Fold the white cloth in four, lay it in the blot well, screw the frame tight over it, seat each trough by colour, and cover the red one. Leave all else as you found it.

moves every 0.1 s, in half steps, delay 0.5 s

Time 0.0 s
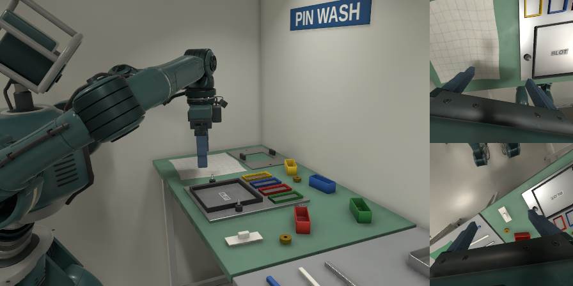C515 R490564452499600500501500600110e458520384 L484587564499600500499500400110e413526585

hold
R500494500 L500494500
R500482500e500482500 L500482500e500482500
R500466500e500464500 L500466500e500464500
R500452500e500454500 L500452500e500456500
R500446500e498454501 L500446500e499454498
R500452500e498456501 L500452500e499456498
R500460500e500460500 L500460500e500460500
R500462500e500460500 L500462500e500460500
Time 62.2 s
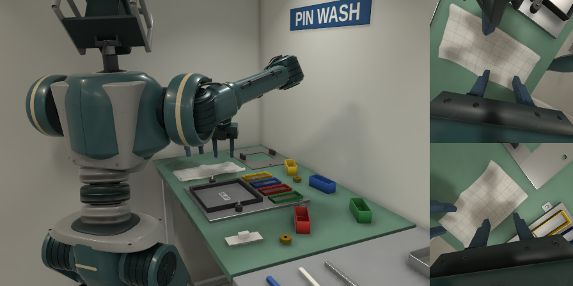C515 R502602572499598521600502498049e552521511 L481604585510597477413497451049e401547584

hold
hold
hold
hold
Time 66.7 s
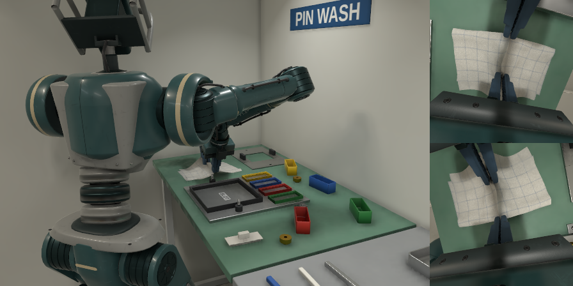C515 R496612566487593535594500535001e556527506 L488612585508597479406501466005e410551580

hold
hold
R499474498e498478494 L500474500
R499444498 L500444500e499466506
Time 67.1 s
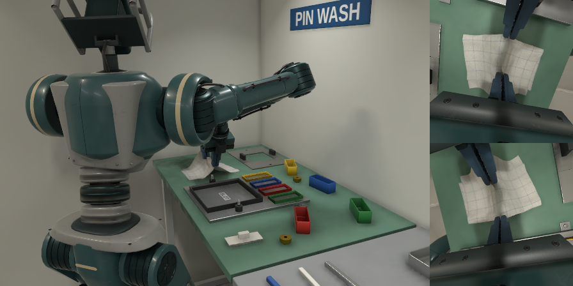C515 R496608566487593535594500535001e556525504 L488608585508597479406501467003e409549581

R500424497 L500424500e499452506
R502420499499500498500 L500418500
R500418500 L500418500498500501500
R500418500 L498418501
R500428500 L500426500
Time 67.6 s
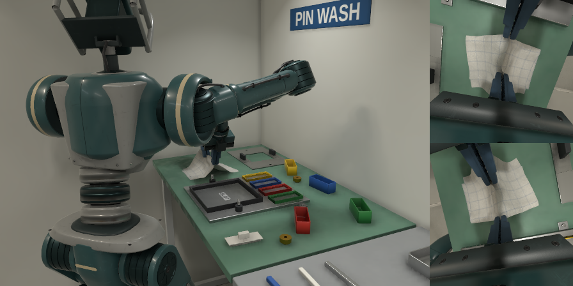C515 R496604566487593535594500535001e556523504 L488604585508597479406501466003e409548581

R500442500 L500440500
R500466500 L500468500
L500490500
hold
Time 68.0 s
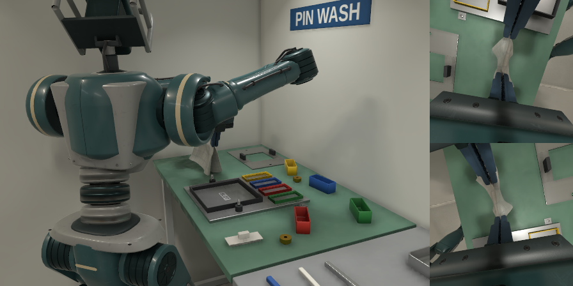C515 R496584566488593535594499534001e556513498 L488584585508597479406500466003e409536582

hold
hold
hold
hold
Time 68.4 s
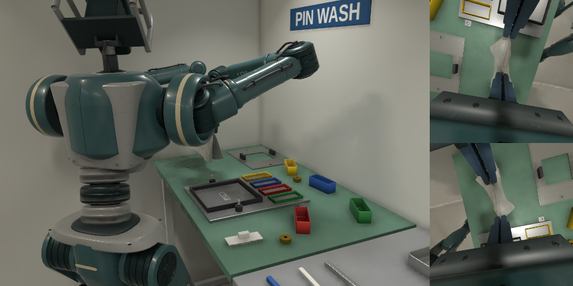C515 R496576566488593534594499534001e556511496 L488576585508597479406500466003e410533582

hold
hold
hold
hold
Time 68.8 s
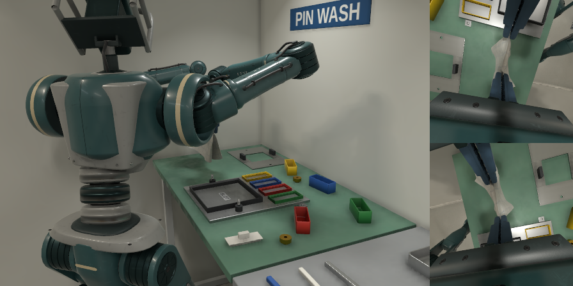C515 R496576566488593534594499534001e556511496 L488576585508597479406500466003e410532581

hold
hold
hold
hold
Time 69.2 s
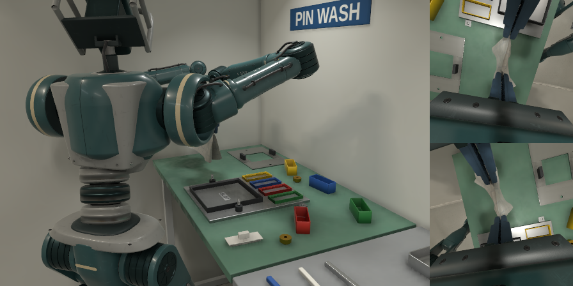C515 R496576566488593534594499534001e556511496 L488576585508597479406500466003e410532581

hold
hold
hold
B500500499
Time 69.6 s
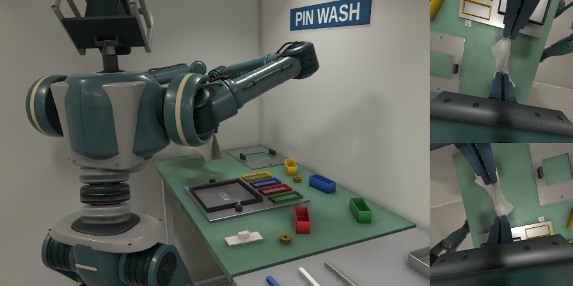C515 R496576566488593534594499534001e556511496 L488576585508597479406500466003e410533581

B500500494
B501501485
B502502474
B502503463
B503504454
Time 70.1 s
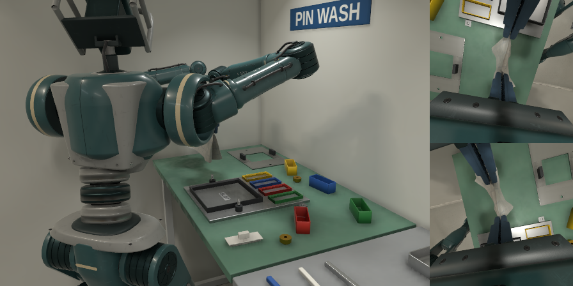C515 R496576566488593534594499534001e556511496 L488576585508597479406500466003e410533582

B503505445
B504505437
B504505431
L500500500 B504505427
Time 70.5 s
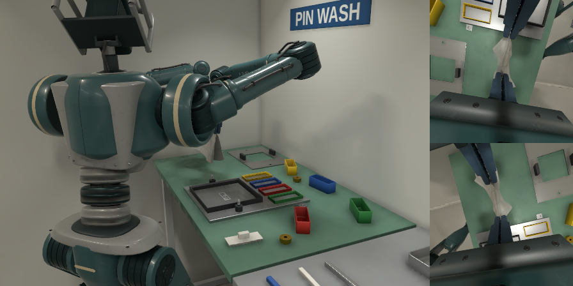C515 R500576563490593535596499529001e556511487 L493576582507597478404500472003e417533583

B505505424
B505506422
B505506421
B504506422
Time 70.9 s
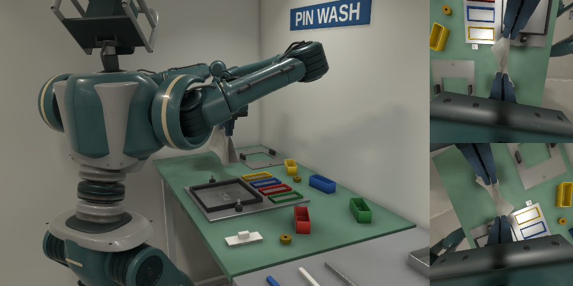C515 R513576552496593536599499512001e555511466 L509576572503597477401500489002e436533586

B504506426
B504505431
B504505436
B504504444
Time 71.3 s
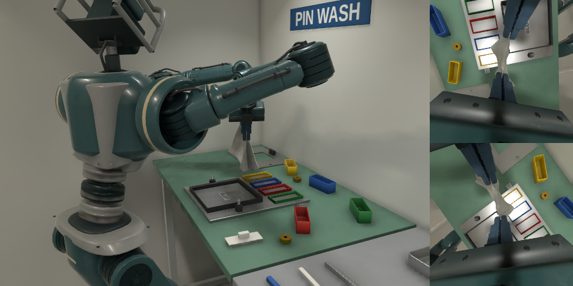C515 R526576533505593536599499489001e547511440 L527576554497597477401500512002e460533585

B503504452
B502503461
B502502471
B501501483
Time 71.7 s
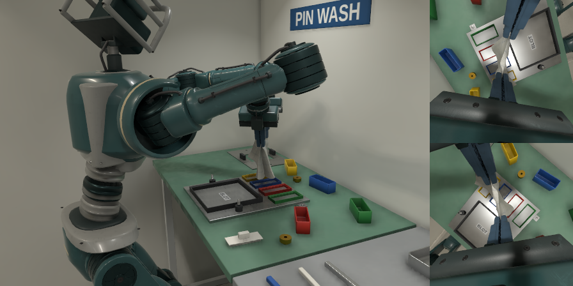C515 R533576516512593535595499469002e538511423 L539576535493597478405500532002e476533580

B500500493
hold
hold
hold
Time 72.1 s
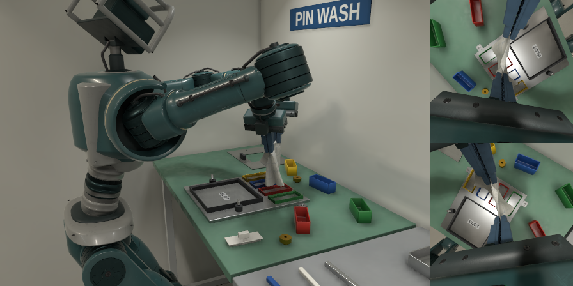C515 R537576500517593532589499454002e526511408 L546576519490597480411500546002e491533573

hold
R503502510498486501500 L493502514502484499500
R509506521496470501500 L486506527503468500500
R513508531496456501500 L480508542503454500500
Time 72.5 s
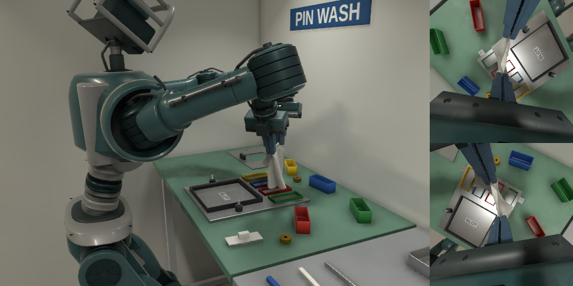C515 R537576498518593532588499453002e525511406 L546576517489597480412500548002e492533572

R514508535497448500500 L477510548500446500500
R516508539498446501500 L476510546500442500500
R516508539500446500500 L474510544500442500500e465498558
R516510539503446500500 L473512543498444501500
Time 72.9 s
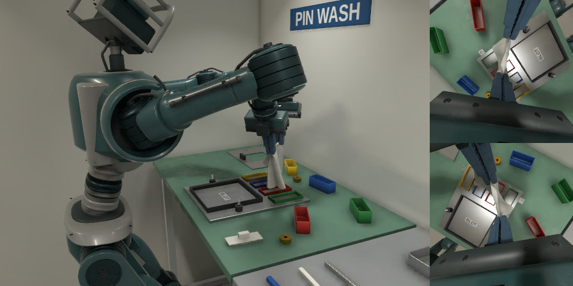C515 R538576499515593532591499459002e526512408 L545576518492598480409500541002e491533577

R511514538504448502500e519522542 L471516537496448501500
R498524525503458500500 L467526522497462500500
R482534510503472497500 L459536507498478501500
R466538494502486499500 L455538493501490502500
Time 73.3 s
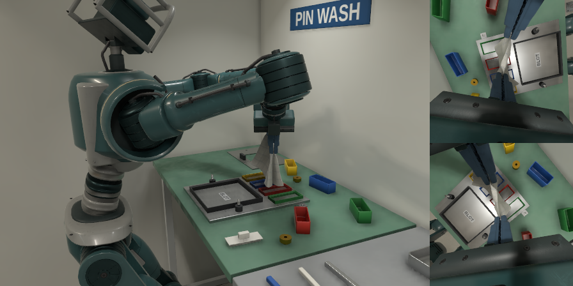C515 R541578506503594533600500491001e530515414 L541578527499598479400501507002e485535588

R459538485 L452538485
R452536480 L452534483
R451534478500500500500 L450532484
R450532477 L449532482
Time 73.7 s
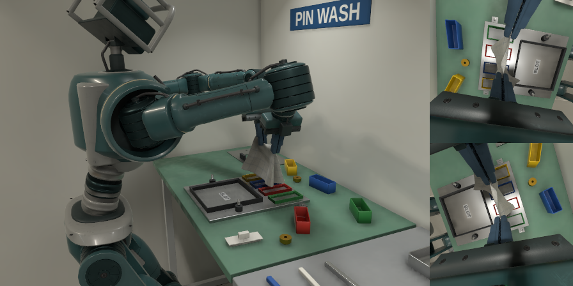C515 R542582515489593534595500530001e534521422 L534583534508597478405501469002e476537600

R448530478 L449532482
R449530479e497500490 L449530482e491508508
R449530479 L450530484
R449530479 L452530483
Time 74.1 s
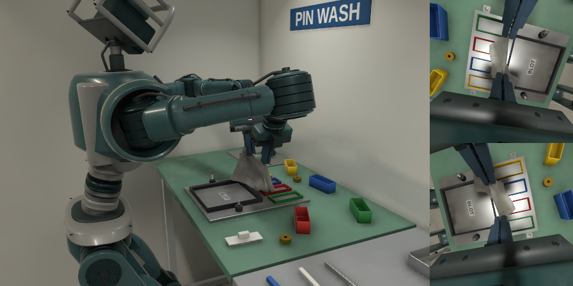C515 R532590512488593534594500534001e533523419 L523591531508597479406501466002e473540603

R452530480 L455530483
R456528482 L457528486
R459528482 L460526486
R460528483 L463528486
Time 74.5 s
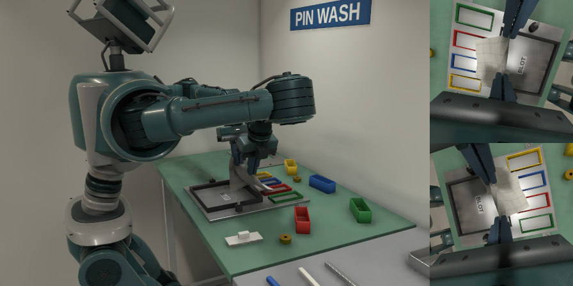C515 R522596508487593535594500534001e533524417 L514596527508597478406501466002e471543605

R462528485 L463528486
R463528484e502510506 L463528486
R463528484 L464528488
R464526485 L464526488
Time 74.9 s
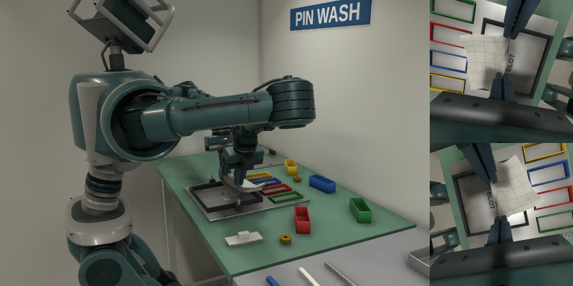C515 R511603504488593535594500534001e533527415 L503603523508597478406501467002e470547605

R467524488500500500520 L468524490500500500520
R481514492 L479514494
L493506498
hold
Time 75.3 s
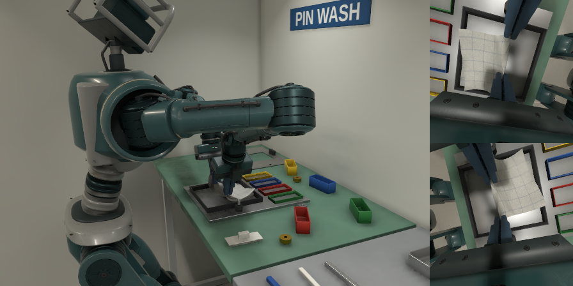C515 R503609501488593535594500534001e533530416 L495609520508597478406501467002e469551605

R499498498 L500498500
R493490498 L495490497
R489480496 L489478496
R497462500 L496460498
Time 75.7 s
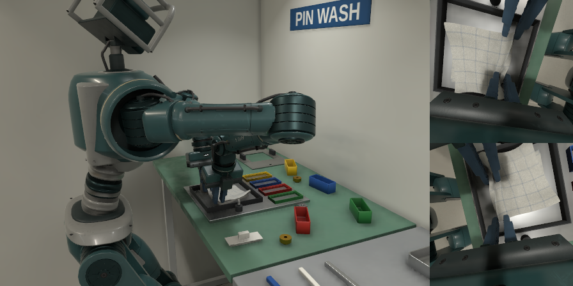C515 R497613499488593535594500534016e534533417 L489613519508597478406501466017e469554604

R510446502 L510448502e508460501
R519446508 L519446508e505456503
R522454508e492462494 L522452508e502470506
R515472506e495476497 L515472506
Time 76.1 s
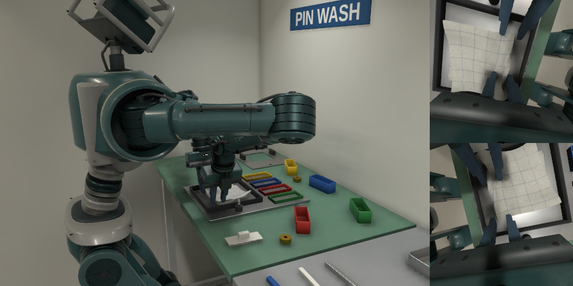C515 R496612498488593535594500534021e534532416 L488612518508597478406501467022e469553604

L507490502
hold
hold
R514514517500500500540 L506494516
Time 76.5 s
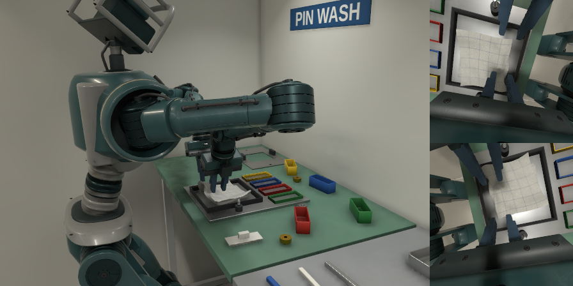C515 R499601499488593535594499534021e532525414 L491601519508597478406501467022e470545605

R530530533 L512488537
R537542542 L516484554
R537544542503500500500 L518480560
R526544528 L516482551
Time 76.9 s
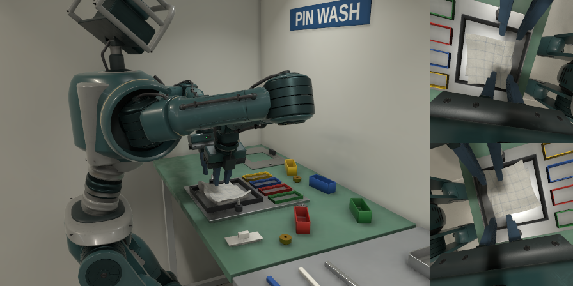C515 R500599500488593535594500534021e532524414 L492599520508597478406500467022e470544605

R512542511 L512486537
R503532503 L507494521
R500522500e502506506
hold
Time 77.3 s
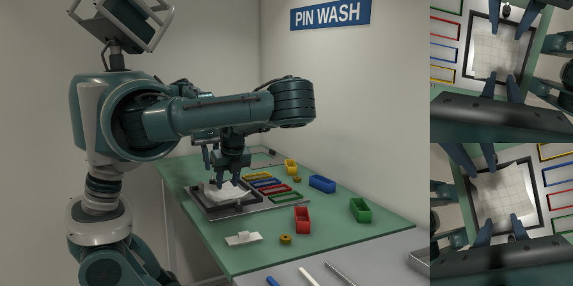C515 R506606507487593535594500534048e535529421 L495596528508597478406500467022e462542612

hold
R500500500
hold
hold
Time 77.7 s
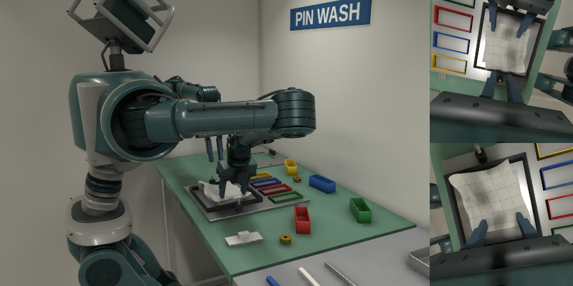C515 R509614509487593536594500534061e536533424 L497593535508597478406500467022e458541614

R500502500
R500504500
hold
R500502500
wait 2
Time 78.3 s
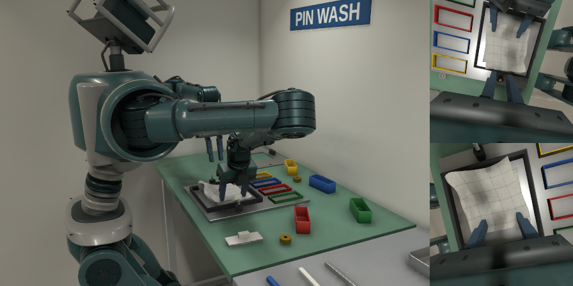C515 R509615509488593536594499534061e536533424 L497594535508597478406500467022e458541614

hold
R503502495
R504500489
R504500486
R505500488
R504494492
R501488494
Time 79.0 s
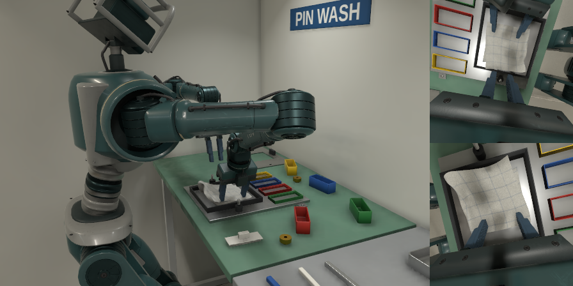C515 R509615509487593536594499534061e536533424 L497594535508597478406500467022e458541614

R500476497
R502470499
R500480500
hold
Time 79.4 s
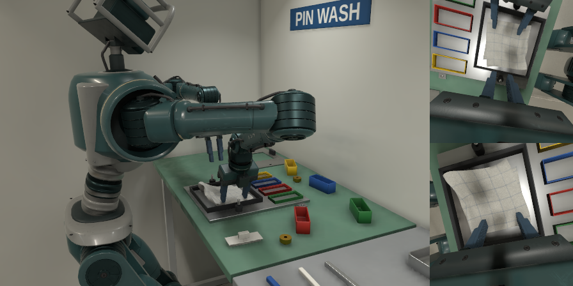C515 R510615507487593536594500534061e535533420 L497594535508597478406500467022e458541614

hold
hold
R500472500 L512502527503500500512
R503444495500498500482 L526506554504500502500
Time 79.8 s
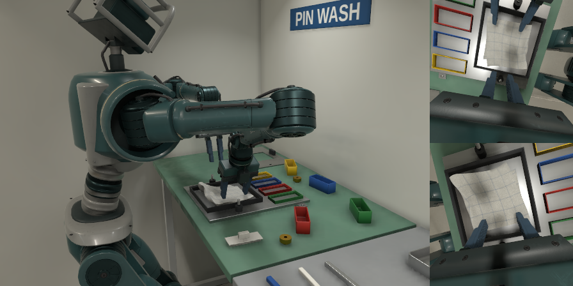C515 R510611506488593536594499534061e534530419 L497594535508597478406500467022e458541614

R515442467500492500500 L535508577505500503500
R529456437500484500500e465482417 L543510589508500504500
R539470416500478500500e455498408 L546510594510500502500
R545482406500474500500e447510401 L545510595510500502500
R546492402501472502500e443518412 L545510598508500504500
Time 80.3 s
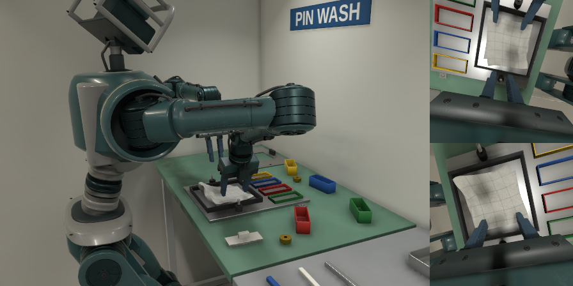C515 R510608506488593536594499534061e534529418 L498594537508597479406501467023e457541615

R547500399500472503500 L545510598508500504500
R549510400498474501500 L542512598510500502500e498492501
R548520401500474500500 L539514598510500502500
R546528402501474502500 L533514600508500501500
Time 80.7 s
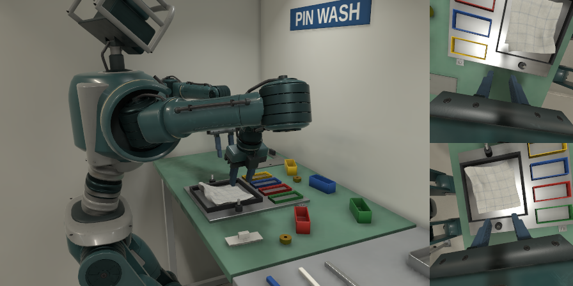C515 R517597492483593534589499546043e524526397 L508596558505599485406500467034e450541618

R546530405501476502500 L529516601508500501500
R539528421501480502500e480508482 L526516603510498502500
R529522440501484502500 L520518600510500502500
R516512466 L516516583507500502500
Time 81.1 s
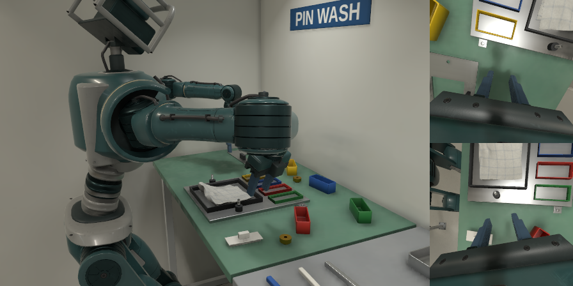C515 R526597473477592531579499561043e515530386 L516598577503599490406499467034e449540619

L511514564506500501500
L507506533
L503502510
hold
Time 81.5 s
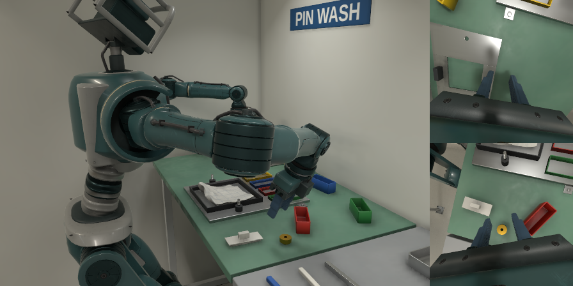C515 R535602453470591529567499574043e507534379 L523602599501600496406500467034e449540619

hold
hold
hold
R500526497 L497524497
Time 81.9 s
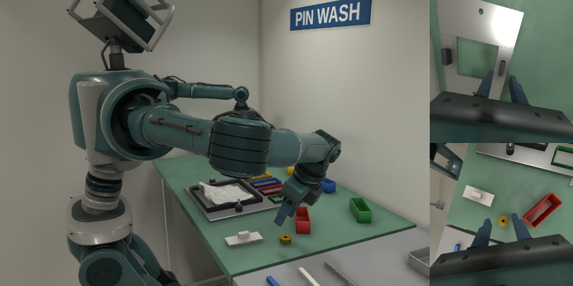C515 R537604449469591528565499576043e507535378 L525604613500600500406500467034e450541618

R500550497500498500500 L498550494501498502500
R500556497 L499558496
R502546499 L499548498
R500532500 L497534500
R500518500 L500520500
